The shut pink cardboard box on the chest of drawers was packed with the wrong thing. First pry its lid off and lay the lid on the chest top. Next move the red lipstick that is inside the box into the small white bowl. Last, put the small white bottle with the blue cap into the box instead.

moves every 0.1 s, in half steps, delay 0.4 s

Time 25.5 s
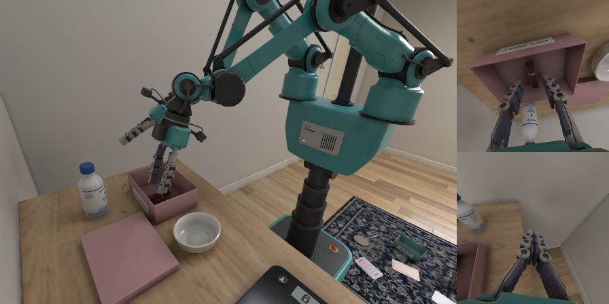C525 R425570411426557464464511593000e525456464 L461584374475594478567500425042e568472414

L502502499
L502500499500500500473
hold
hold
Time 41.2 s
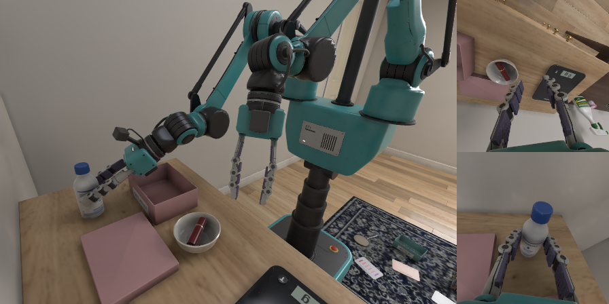C525 R426580357424553463457500590043e531483440 L516562340493594466597500478044e594440404

hold
R503488498
hold
hold
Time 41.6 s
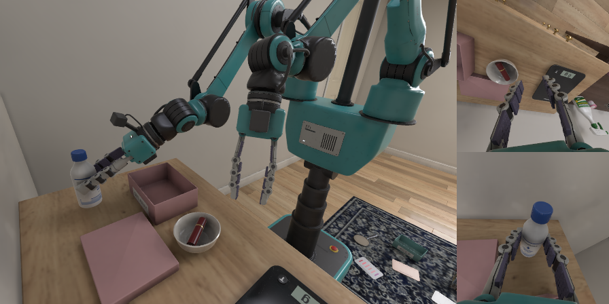C525 R426572358424554463457500590043e532477442 L516561340493594466597500478044e594440404

hold
R506494501499502496500
R510492503498504491500
R516486505495510484500
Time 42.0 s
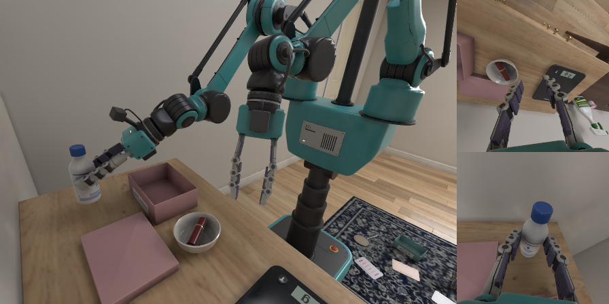C525 R426570357424553463457500590043e533474442 L516562340493594466597500478044e594440404

R522480509494516475500
R527476510490520467500
R530474513491522462500
R532474513490524460500
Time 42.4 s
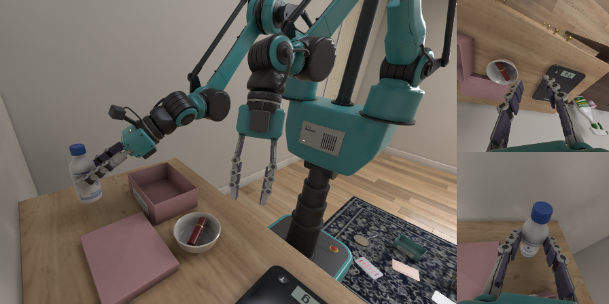C525 R427569358425555464458502591043e533473442 L516562340493594466597500478044e594440404

R532474513490524460500
R535476514490524460500
R535478514490524460500
R536482515490524460500
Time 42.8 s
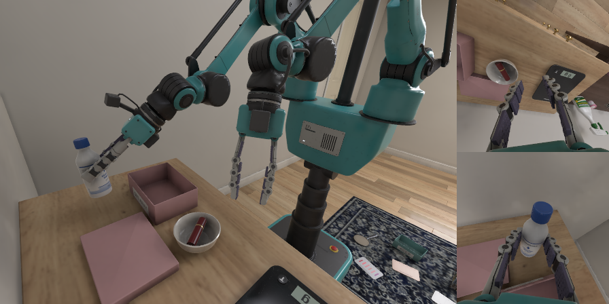C525 R431565360433568469470514594043e535467444 L516561340493594466597500478044e594440404

R536484515490524460500
R536486515490524460500
R538488517490524460500
R539490516490524460500
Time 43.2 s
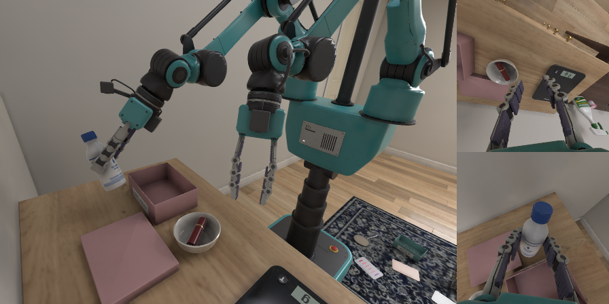C525 R436562362447581474489524596043e536461447 L516562340493594466597500478044e594440404

R542494516490524460500
R542496516490524460500
R540498517490524460500
R539500516490522460500
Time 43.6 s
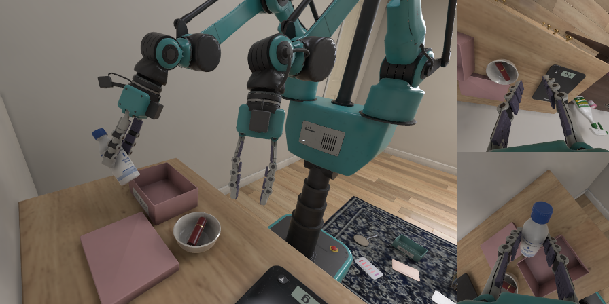C525 R442560365464590475510530595043e536459449 L516562340493594466597500478044e594440404

R539504516490522460500
R539508516490524460500
R538510514489524458500
R538514514489524458500
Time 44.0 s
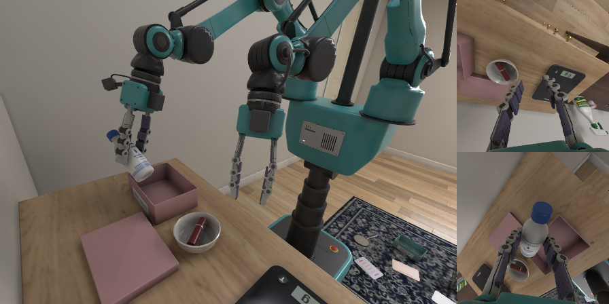C525 R449560368483595473531531590043e534457452 L516561340493594466597500478044e594440404

R535516514489524458500
R534522512490524460500
R531522512490524460500
R528526511491522462500
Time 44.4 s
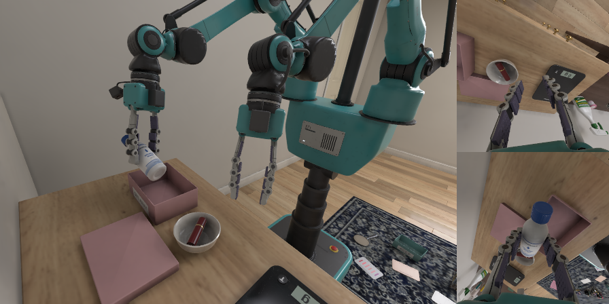C525 R455561371502595469550526582043e531458454 L516561340493594466597500478044e594440404

R526526511492520466500
R520524507494514475500
R515522504495510484500
R508514501
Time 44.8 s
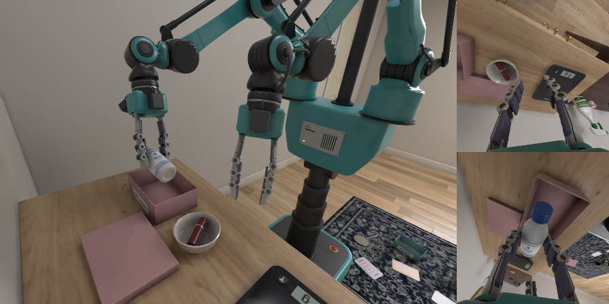C525 R460565373519590461567517573043e527462456 L516561340493594466597500478044e594440404

R506508501499502496500
hold
hold
hold
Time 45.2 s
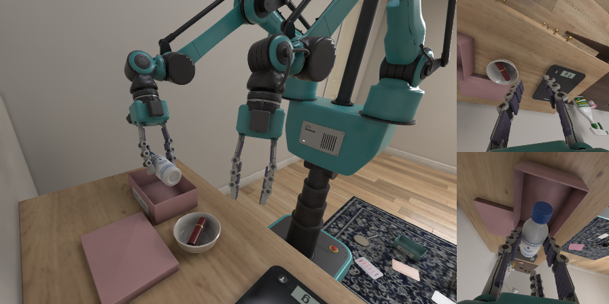C525 R463570374529585456575509566043e524466457 L516561340493594466597500478044e594440404

R502510499
R502526499
R502554499
R503574500500502500500
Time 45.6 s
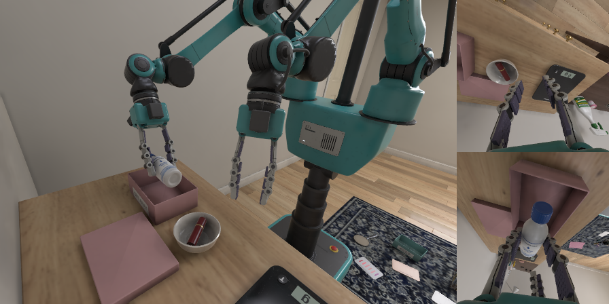C525 R463570374530584456575508566043e523467457 L516561340493594466597500478044e594440404

R503576500
R503564500
R503544500
R504528499501500502510
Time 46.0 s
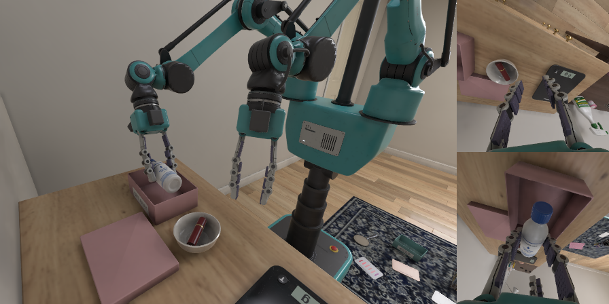C525 R463576374530584455575508566043e522470456 L516561340493594466597500478044e594440404

R504514499
hold
hold
hold
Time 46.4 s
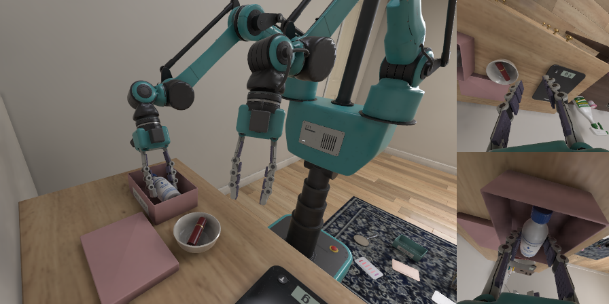C525 R463587374530584455576508565043e520478455 L516562340493594466597500478044e594440404

hold
hold
R501486502
R498470504
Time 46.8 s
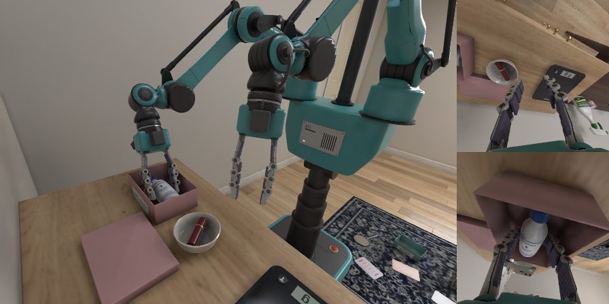C525 R464589374529585455576508565053e520480454 L516561340493594466597500478044e594440404

R496442511
R496418515500500500527
R506398521
R517388522
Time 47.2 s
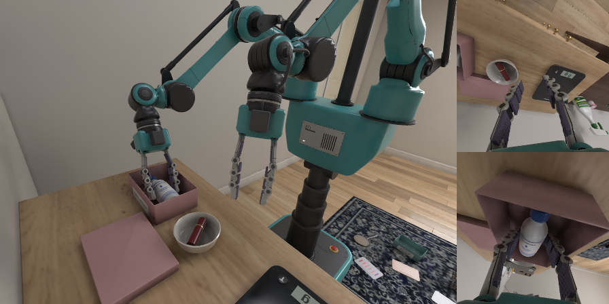C525 R463588374529585456576508565053e520480454 L516562340493594466597500478044e594440404

R529388526
R535394524
R533418520
R525444514
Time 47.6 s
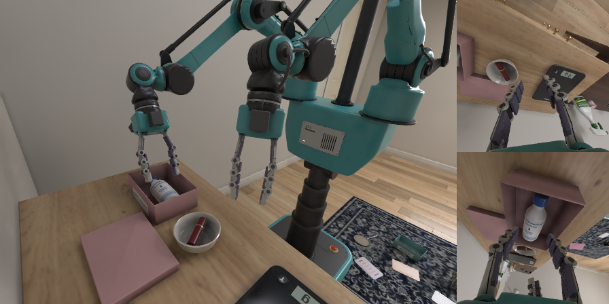C525 R463574377529585456576508565073e522470457 L516562340493594466597500478044e594440404

R513470508
hold
hold
hold
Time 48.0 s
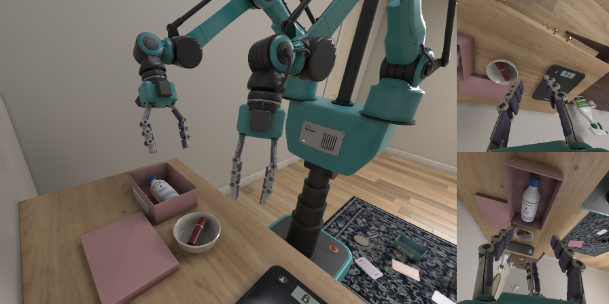C525 R468557381529585456576508565080e528454462 L516561340493594466597500478044e594440404

hold
hold
hold
hold
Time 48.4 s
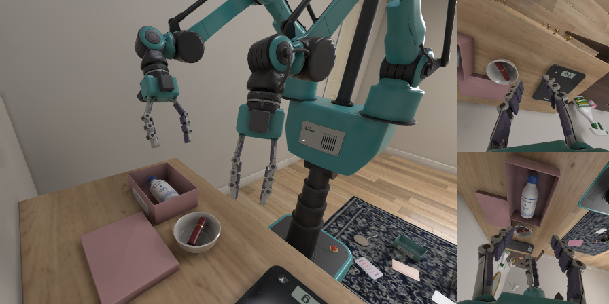C525 R469555382529585456576508565080e530451463 L516562340493594466597500478044e594441404

hold
hold
hold
hold
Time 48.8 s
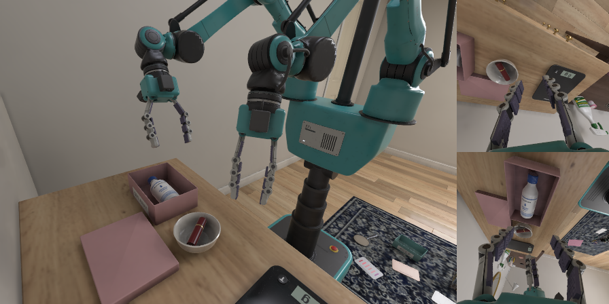C525 R469555382529585456576508565080e530451463 L516561340493594466597500478044e594440404

hold
hold
hold
hold
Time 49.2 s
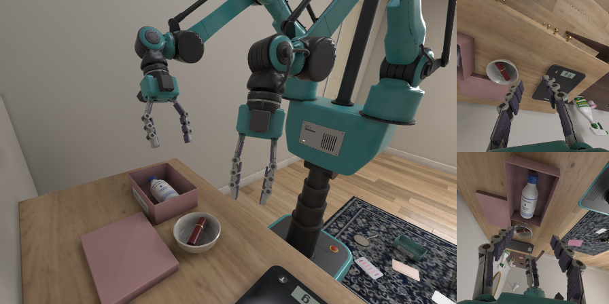C525 R469555382529585456576508565080e530451463 L516561340493594466597500478044e594440404

done
